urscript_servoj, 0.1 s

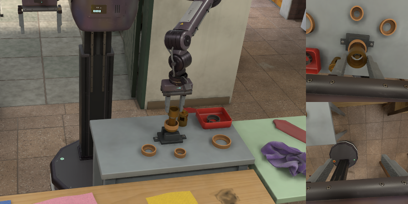R joints -16 146 33 100 -82 53 129, 448 -284 439, 0 0 -100, 0 -100 0, 110. L joints 105 29 -121 81 -69 16 -39, 559 193 146, 0 0 -100, -1 -100 0, 44. Torso joints 801. Base. Camera 1930 -336 1094, -80 26 -53, 26 96 8
servoj([-0.2815, 2.5557, 0.5726, 1.7428, -1.4279, 0.9231, 2.2573]) # right
rq_move(0) # right
servoj([1.8333, 0.5134, -2.1079, 1.4166, -1.2012, 0.2828, -0.6858]) # left
rq_move(154) # left
set_torso([0.801])
set_base([0.000, 0.000, 0.0000])

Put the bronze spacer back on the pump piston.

servoj([-0.2825, 2.5561, 0.5726, 1.7423, -1.4274, 0.9229, 2.2576]) # right
servoj([1.8277, 0.5142, -2.1083, 1.4173, -1.1976, 0.2787, -0.6848]) # left
rq_move(168) # left
set_base([0.000, 0.000, -0.0004])
